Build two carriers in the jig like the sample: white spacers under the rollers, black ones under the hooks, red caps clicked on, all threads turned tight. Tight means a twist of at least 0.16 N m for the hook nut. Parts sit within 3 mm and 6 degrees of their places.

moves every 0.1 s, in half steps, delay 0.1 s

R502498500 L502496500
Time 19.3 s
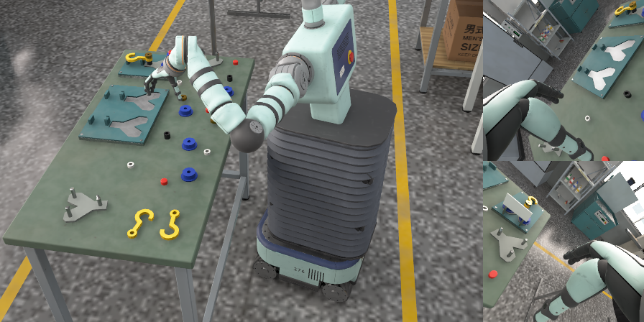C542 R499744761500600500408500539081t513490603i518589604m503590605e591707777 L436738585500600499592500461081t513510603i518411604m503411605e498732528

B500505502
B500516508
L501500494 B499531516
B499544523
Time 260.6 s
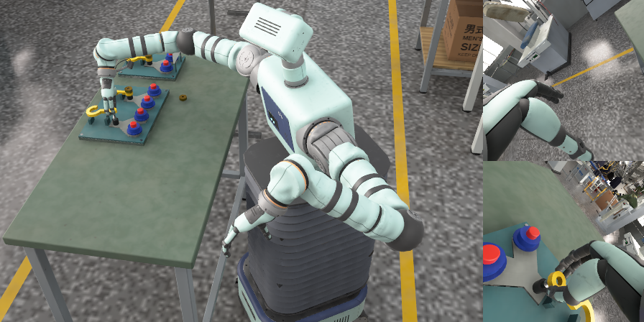C542 R378789637500600500496500400022t513521604i518555605m503556606e447742672 L498738441501600500592500538081t513510603i518411604m503411605e583732445

hold
hold
R504500499500502512500
R506504497501504522500
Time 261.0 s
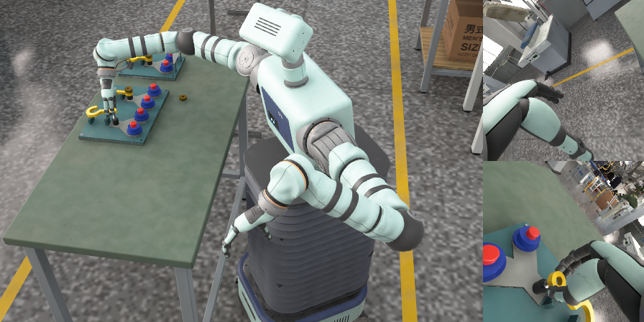C542 R378790637499600500496500400022t513521604i518555605m503556606e447742672 L498738441501600500592500538081t513510603i518411604m503411605e583732445

R508506499500504518500
R506510501
R502514500
R500516500
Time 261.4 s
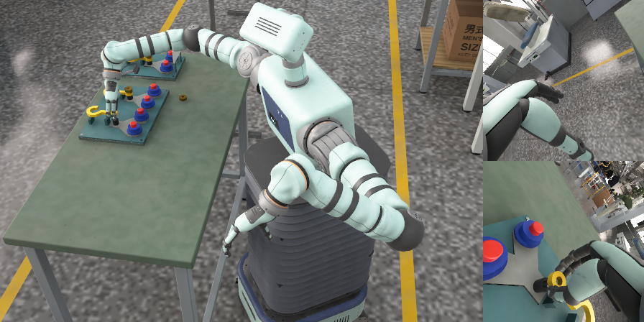C542 R379792637489599501494500400022t513521604i518555605m503556606e452742677 L498738441501600500592500538081t513510603i518411604m503411605e583732445

R500518500
R502520500t501510498i499494499
R504514501t500504500i500498500m500499500
Rt500499500i500501500m500501500
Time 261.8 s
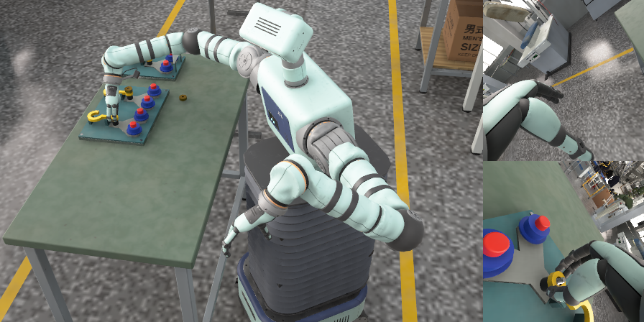C542 R378797637489599501494500400022t513520604i518555605m503556606e452745677 L498738441501600500592500538081t513510603i518411604m503411605e583732445

Rt500499500i500501500m500502500
Rt500499500i500502500m500502500
Rt500498500i500502500m500503500
Rt500495500i500506500m500507500
Ri500507500
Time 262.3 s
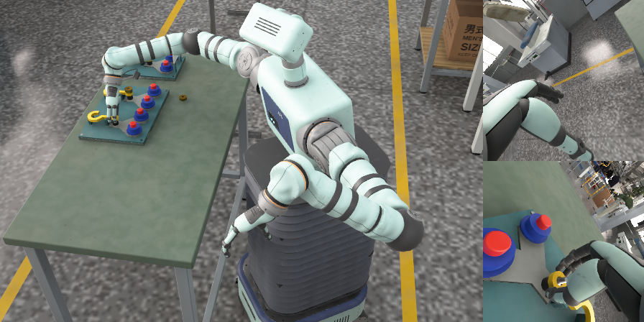C542 R378797637489599501494500400028t513518605i518558605m503559606e452745677 L498738441501600500592500538081t513510603i518411604m503411605e583732445

Rt500497500
Rt500499500
R502494500
R502480500500500498500i499500500
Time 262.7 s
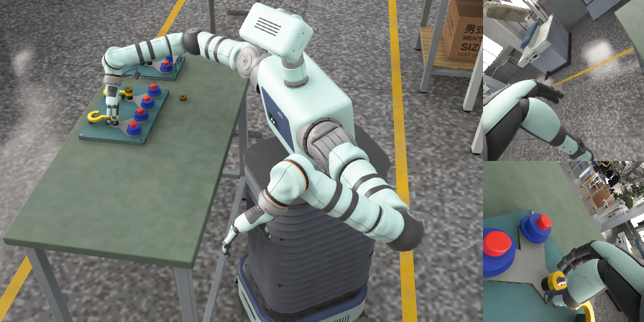C542 R378797637489599501494500400037t513514605i518564605m503564606e452745677 L498738441501600500592500538081t513510603i518411604m503411605e583732445

R502458500501500496500e491480495
R500430500501498494500e489466492
R500408500499500492500e487460490
R502400500497500490500
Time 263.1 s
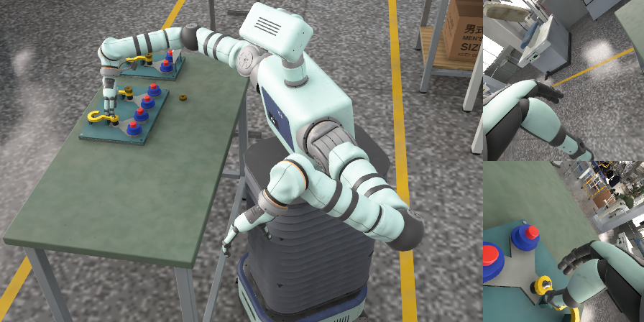C542 R378786637493600501494500400038t513514605i517564605m503565606e451740676 L498738441501600500592500538081t513510603i518411604m503411605e583732445

R502404500497500490500
R500428502499500492500
R502454502501500494500
R502478500
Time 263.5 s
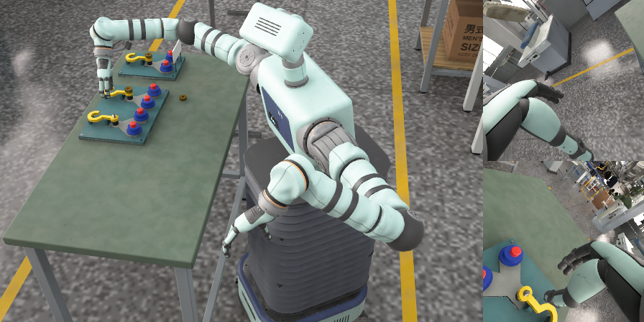C542 R378768637499600500494500400038t513514605i517564605m503565606e448733674 L498738441501600500592500538081t513510603i518411604m503411605e583732445

R502492500
hold
hold
B501500496
B503501485
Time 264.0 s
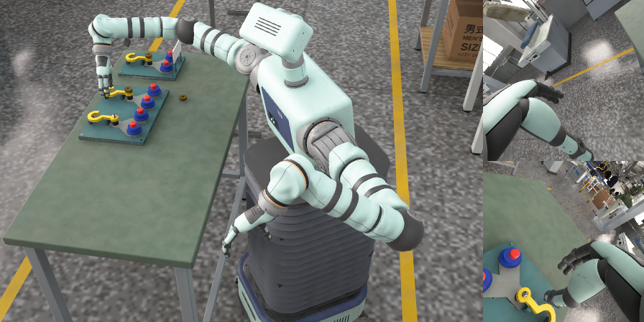C542 R378767637500600500494500400038t513514605i517564605m503565606e447732673 L498738441501600500592500538081t513510603i518411604m503411605e583732445

B505501470
R500498500 B507501455
B509502444
B510502436
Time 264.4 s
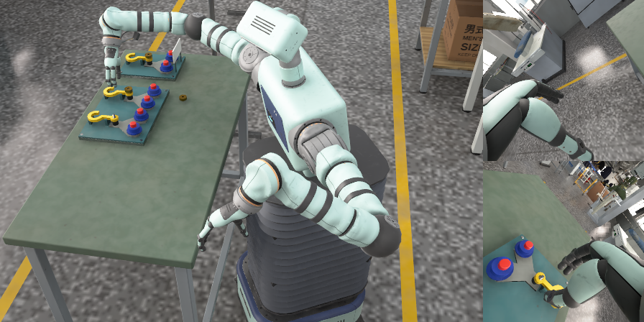C542 R384767653500600500483500401038t513514605i517564605m503565606e454732680 L482738445501600500596500528081t513510603i518411604m503411605e570732441

B511502432
B511502432
B511502437
B509502446
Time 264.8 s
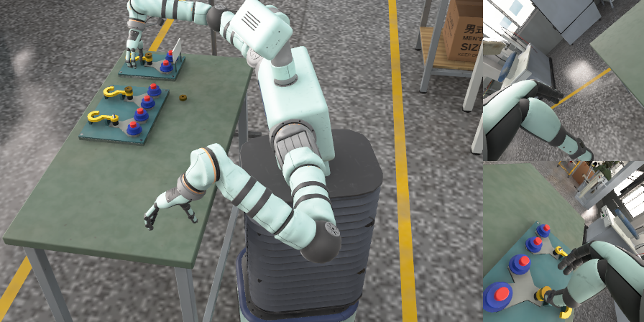C542 R398767683500600500463500407038t513514605i517564605m503565606e473732694 L452738459501600500600499508081t513510603i518411604m503411605e538732437

B507501458
B504500472
B502500487
hold
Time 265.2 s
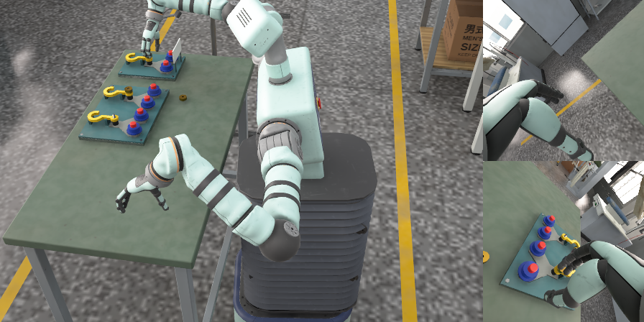C542 R409767698500600500453500412038t513514605i517564605m503565606e487732702 L436738470501600499600499496081t513510603i518411604m503411605e516732438

hold
hold
hold
hold
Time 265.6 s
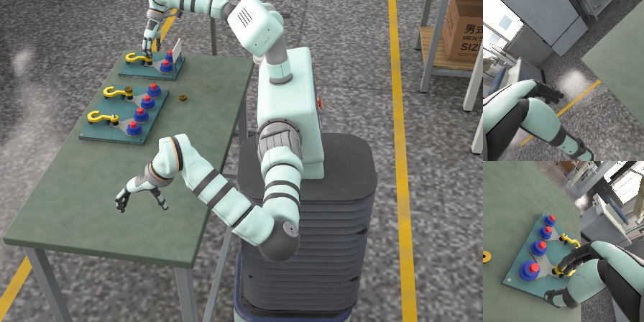C542 R409767698500600500453500412038t513514605i517564605m503565606e487732702 L437738470500600499600500496081t513510603i518411604m503411605e515732438

hold
hold
R516504490500502500500t500499500i500502500m500501500
R533512478500504500500t500498500m500502500
R555522465500506500500i500502500
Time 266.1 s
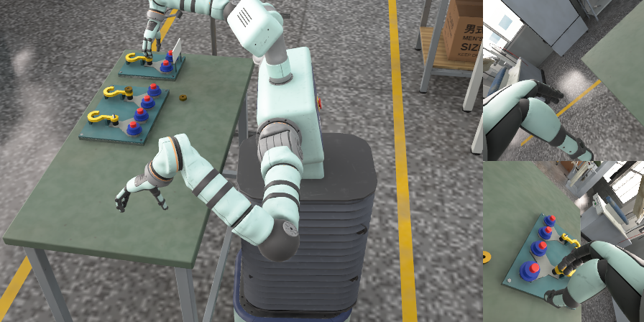C542 R410768697500600500452500412038t513514605i517564605m503565606e489732703 L437738470500600499600499496081t513510603i518411604m503411605e515732438

R571534453500510502500
R580550446500512502500
R580562444498512500500
R565572454498512500500
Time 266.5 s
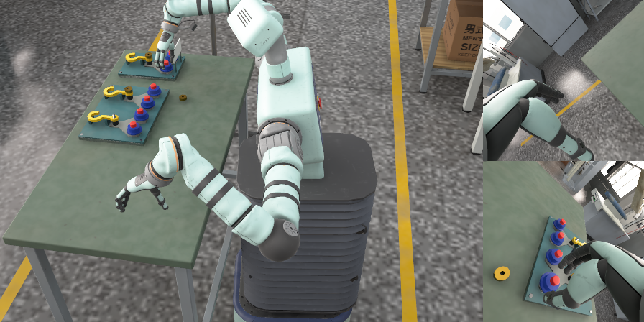C542 R424776688499600501446500416041t513512605i517566605m503566606e507724707 L437738470500600499600500496081t513510603i518411604m503411605e516732438

R545574470498510500500
R526560485498508500500
R513540494
R506518499
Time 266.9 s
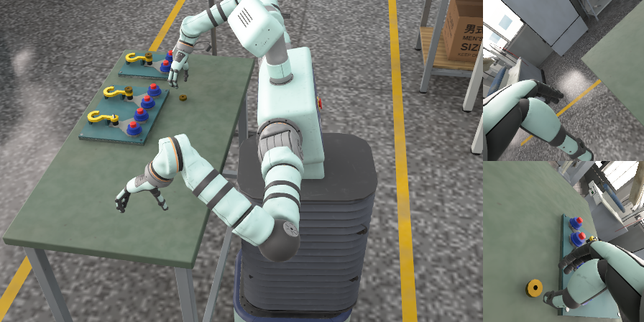C542 R434791680500600500440500420041t513512605i517566605m503567606e512718706 L437738469501600499600499496081t513510603i518411604m503411605e515732438

hold
hold
hold
hold
hold
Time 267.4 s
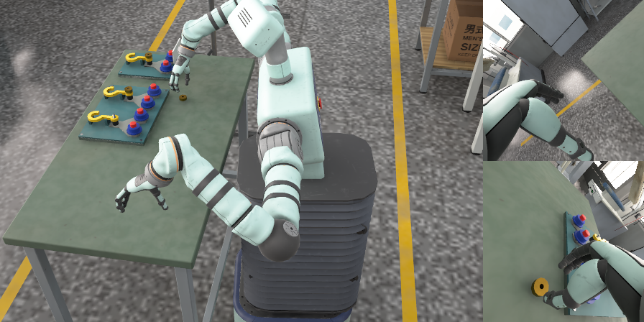C542 R434794680500600500439500420041t513512605i517566605m503567606e512719707 L437738470500600499600500496081t513510603i518411604m503411605e515732438

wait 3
R502512502
R502530502
R502540500
R502542500t500504500i500497500m500496500
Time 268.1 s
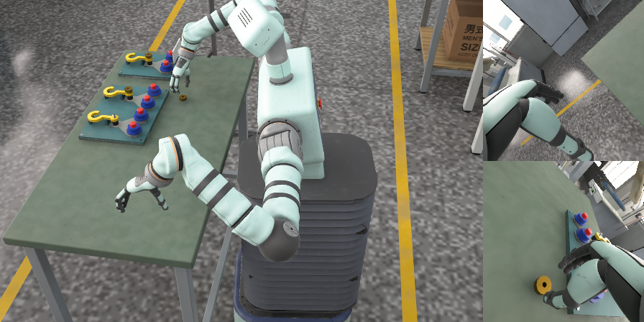C542 R434797680500600500439500420041t513512605i517566605m503567606e512722707 L437738470500600499600500496081t513510603i518411604m503411605e515732438

R502536500t500506500i500495500m500494500
R502526500i500495500m500494500
R504514501t500505500i500495500m500494500
Rt500505500i500495500m500494500e494498499
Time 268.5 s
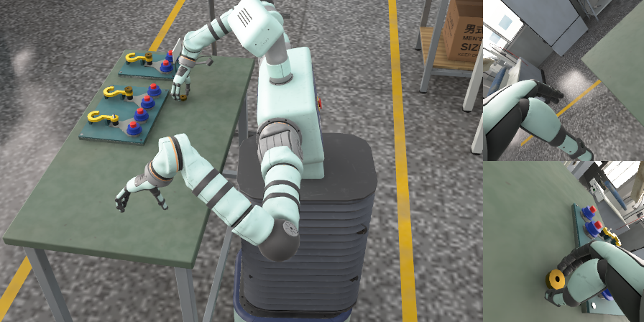C542 R434806681500600500440500420032t513517605i517562605m503561606e511729708 L437738470500600499600500496081t513510603i518411604m503411605e515732438

Rt500505500i500495500m500494500
Rt500505500i500494500m500494500
Rt500502499i500498499m500498499
Rt500506499i500497499m500498499
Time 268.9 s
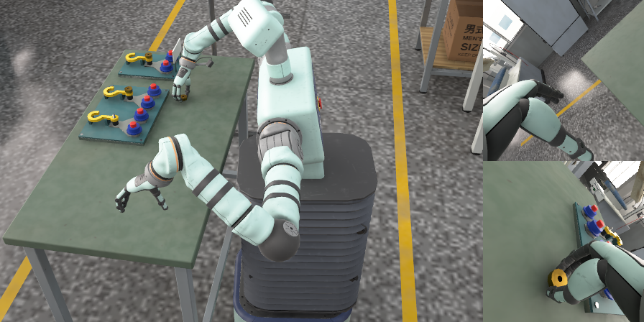C542 R435807680500600500439500420024t513520605i517557606m503555606e510728708 L437738470500600499600500496081t513510603i518411604m503411605e515732438

Rt501511497i500495498m500498498
Rt501513497i500493498m500497498
R502492498
R502476498i500492498m500496499
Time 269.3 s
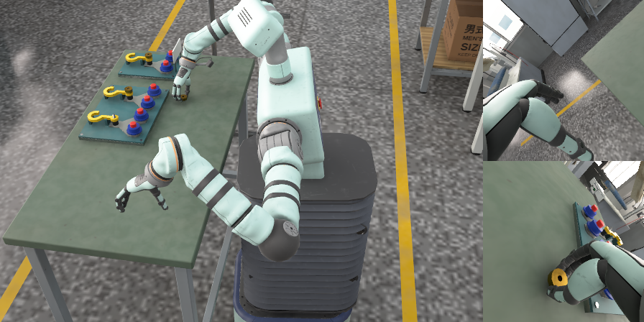C542 R435807681500600500439500420022t513521604i518557605m503555605e510728708 L437738470500600499600500496081t513510603i518411604m503411605e515732438

R500454500
R495426495500502500500
R482406483
R455414461500502500500
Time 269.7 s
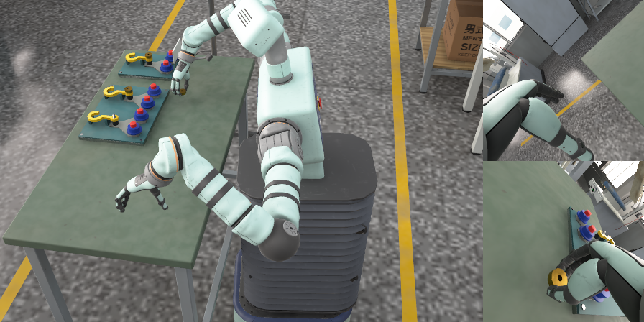C542 R434797680499600500439500421022t513521604i518557605m503555605e511722707 L437738470500600499600500496081t513510603i518411604m503411605e515732438

R427438442500504500500
R409466431500506500500
R401486426500506500500
R399494424500508500500
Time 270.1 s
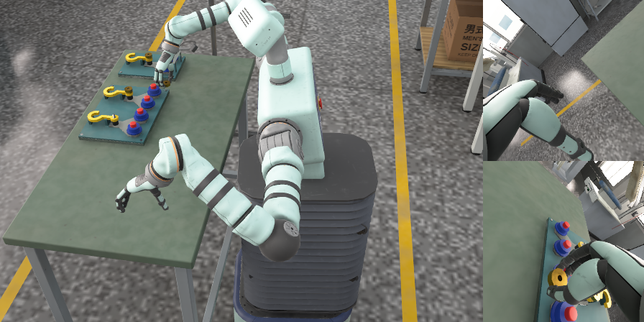C542 R419784669500600500437500423022t513521604i518557605m503554605e501730707 L437738470500600499600500496081t513510603i518411604m503411605e515732438

R402496422500510502500
R402498420500508502500
R404500422500508502500
R411508429500506502500
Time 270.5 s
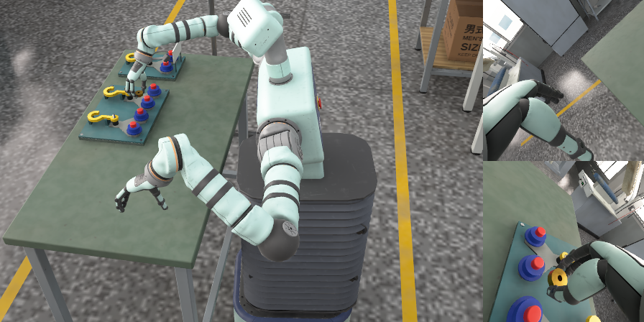C542 R396783652501600500432501426022t513521604i518557605m503554605e478742697 L437738470500600499600500496081t513510603i518411604m503411605e516732438

R422516437500504502500
R447524456500504502500
R473526478
R493516495
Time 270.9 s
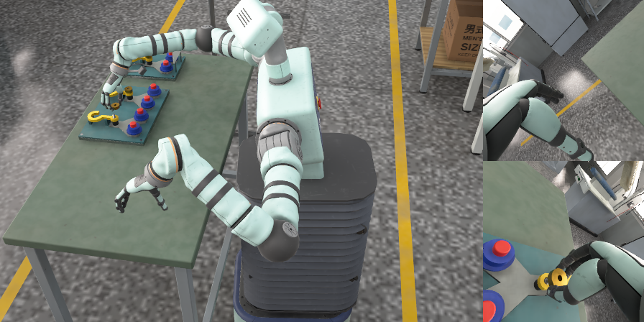C542 R379787638501600500430501429022t513521604i518557605m503554605e462746682 L436738469501600499600499496081t513510603i518411604m503411605e516732438

R502504500
hold
R502498502500500502500
hold
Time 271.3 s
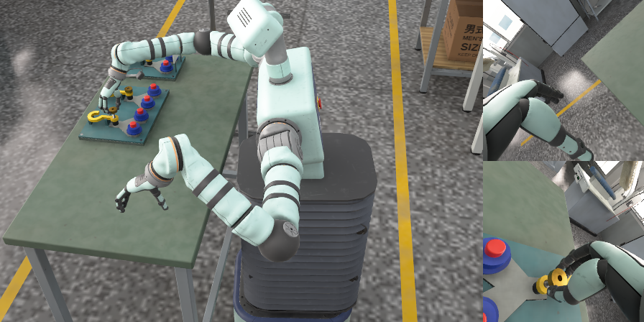C542 R378789637500600500429500429022t513521604i518557605m503554605e461748681 L437738470500600499600500496081t513510603i518411604m503411605e516732438

hold
R502500502
R500504502
R500508502
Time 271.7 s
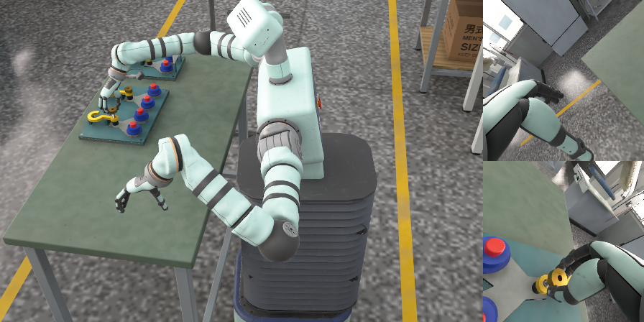C542 R378790637500600500429500429022t513521604i518557605m503554605e461748681 L437738469500600500600500496081t513510603i518411604m503411605e516732438

R502512500
R504508501e498498498
Re496496497
hold
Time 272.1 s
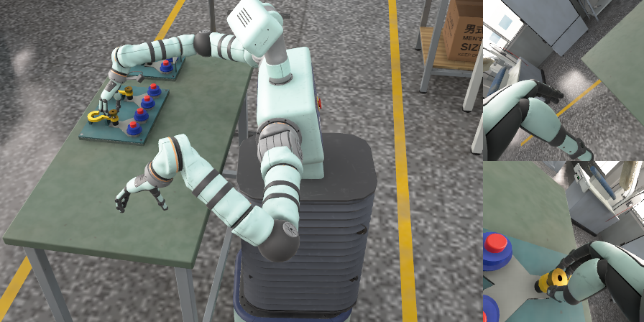C542 R377792637500600500429500429021t513521604i518557605m503554605e461748681 L437738469500600500600500496081t513510603i518411604m503411605e516732438

hold
R502502500
R502504500
R502502502
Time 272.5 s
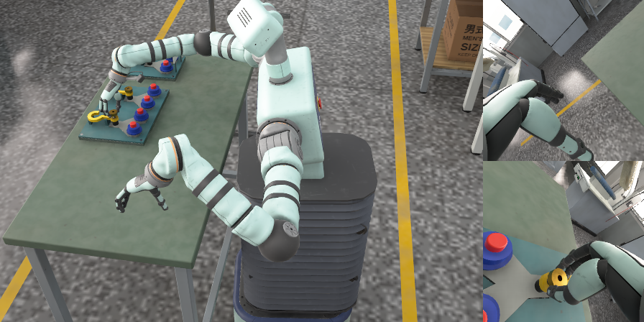C542 R377793637500600500429500429021t513521604i518557605m503554605e461749681 L437738469500600500600500496081t513510603i518411604m503411605e516732438

hold
hold
hold
R502496500500524500500t502513497i498491498m501497499
R502496502500550500500
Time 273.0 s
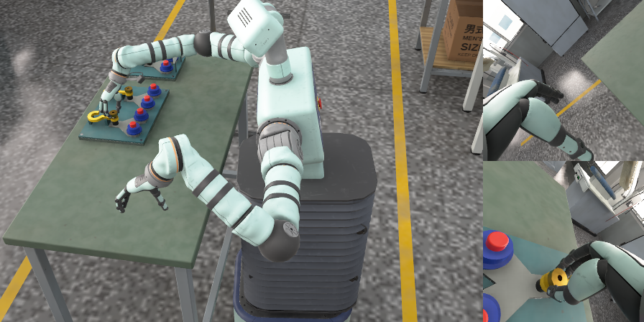C542 R377793638500600500429500429021t513522604i518557605m503554605e461749680 L437738469500600500600500496081t513510603i518411604m503411605e516732438

R502496502500578500500
R502496500500600498500
R502498500500610500500
R502496500500612502500
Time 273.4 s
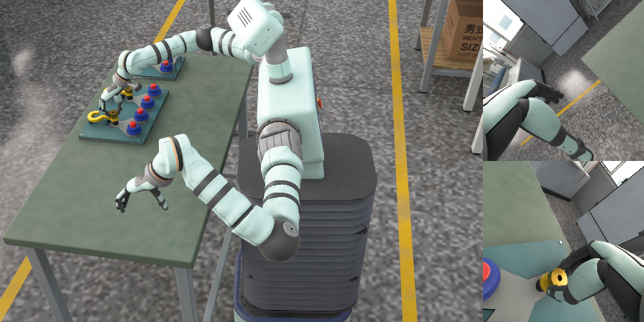C542 R378793638501600501403501477021t513522605i517557605m504554605e462744683 L437738469500600499600500496081t513510603i518411604m503411605e516732438

R502496500500614502500
R502498500500610500500t501510497i500493498m500497499
R502496500502588500500t500504500i500498500m500499500
R502496500502560500500t501500500i500501500m500501500
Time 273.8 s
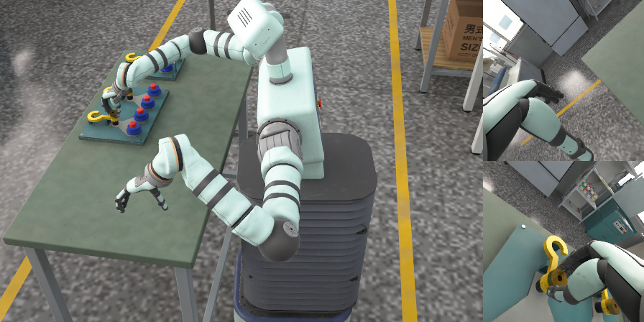C542 R378793638500600499418500558022t513521605i517556605m504554605e455743673 L437738469500600499600500496081t513510603i518411604m503411605e516732438

R502496498500512500500t501499500i500502500m500502500
R500498498500462498500t502499500i500503500m500502500
R502498500500422498500t501499500i500503500m500502500
R504498501498396500500t500496500i500504500m500506500e540502562
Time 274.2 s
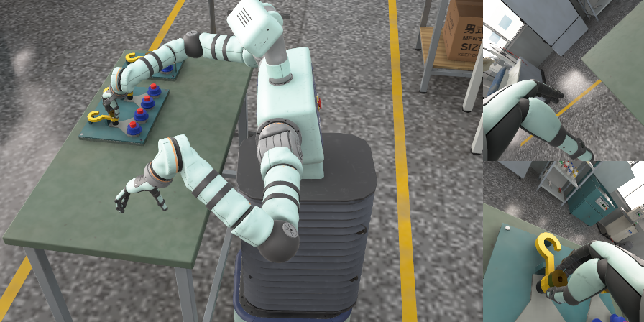C542 R377793637500600500425500566026t513519605i517558605m503557606e453744670 L436738469500600500600500496081t513510603i518411604m503411605e516732438

R504498501498386500500t500497500
R504496503500384500500t500499500
R504496503498384500500
R502496502498384500500t500505500i501496500m500496500
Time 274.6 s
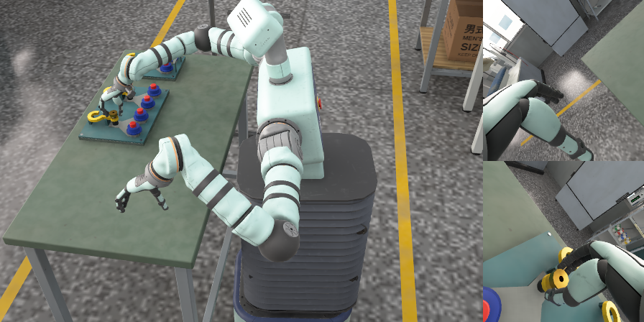C542 R378793637501600501401501490033t513516605i517562606m503562606e461744682 L437738469500600500600500496081t513510603i518411604m503411605e516732438

R499496504498384502500t500507500i501494500m500494500
R500496502496390501500t500507500i500494500m500494500
R502498500498408500500t500506500i500494500m500494500
R504496499500432502500t500500499i500499499m500494499
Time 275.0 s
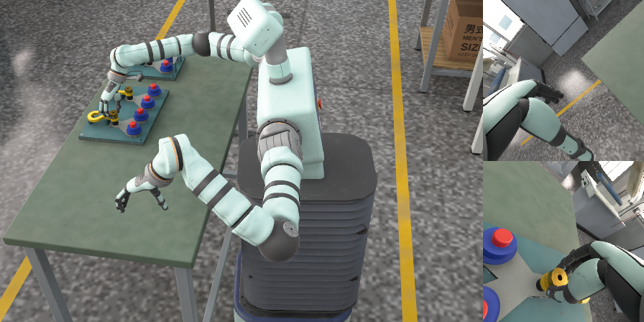C542 R377793638500600500443501418024t513521605i518559606m503557606e459749678 L437738470500600499600500496081t513510603i518411604m503411605e516732438

R504496499500464502500t500505499i500495499m500499499
R504496501500494500500t500511497i500493498m500499499
R504496503500524500500t500516496i500491498m500498499
R504496503500550500500
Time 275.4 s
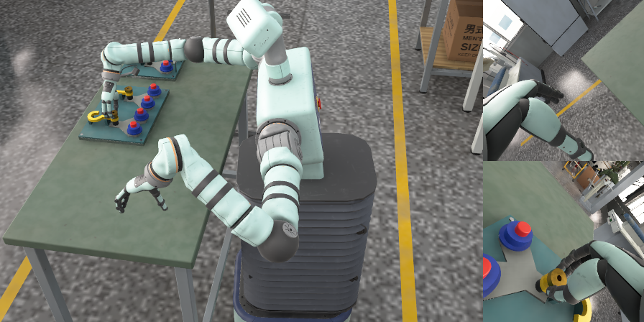C542 R378793637500600500471500404023t513521605i518557606m503555605e454749671 L436738469500600500600500496081t513510603i518411604m503411605e516732438

R502496502502580500500i499491497m500496498
R502496500502604500500t503513496
R504498499498610500500i499491498
R503498496498610502500
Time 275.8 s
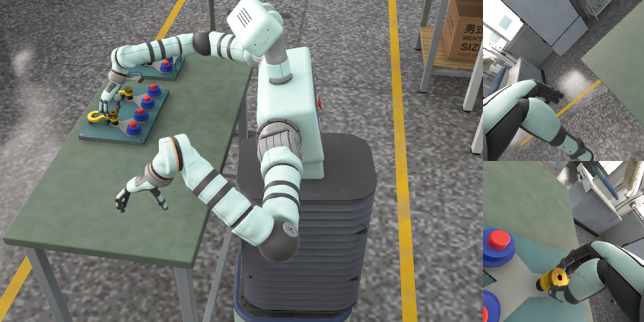C542 R378793638500600502423502436021t511523604i518557605m503555605e461747682 L437738470500600499600500496081t513510603i518411604m503411605e516732438

R500496498500612500500t505514497
R500496498500616500500
R500498500500616502500
R498496500502614502500t504511497i499493498m501498500
